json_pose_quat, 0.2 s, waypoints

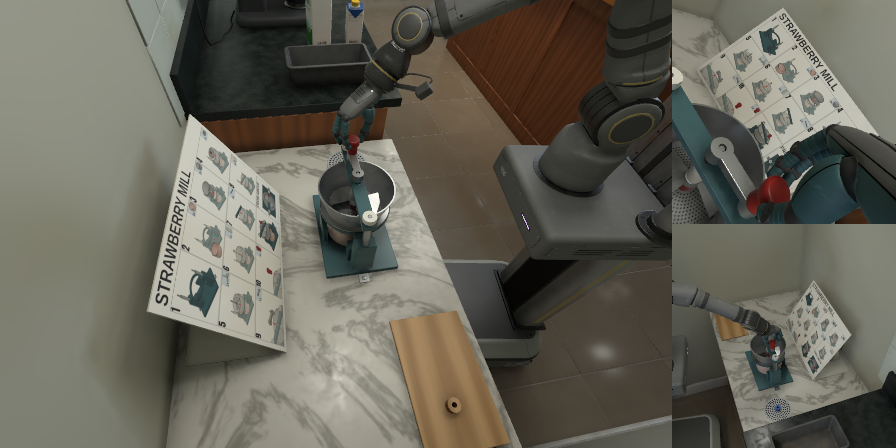R 557 0 238, 0 0 -100, 91 41 0, 20, tips 12 21 105, 20 53 106, 6 55 105. Base. Camera 606 534 666, -2 -60 -80, -100 0 3
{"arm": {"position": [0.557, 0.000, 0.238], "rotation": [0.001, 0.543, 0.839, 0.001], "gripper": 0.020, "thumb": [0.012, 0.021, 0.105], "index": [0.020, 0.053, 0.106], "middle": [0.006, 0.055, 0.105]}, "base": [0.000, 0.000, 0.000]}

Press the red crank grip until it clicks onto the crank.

{"arm": {"position": [0.557, 0.000, 0.235], "rotation": [0.002, 0.541, 0.841, -0.001], "gripper": 0.015, "thumb": [0.012, 0.022, 0.104], "index": [0.020, 0.052, 0.106], "middle": [0.006, 0.054, 0.105]}}
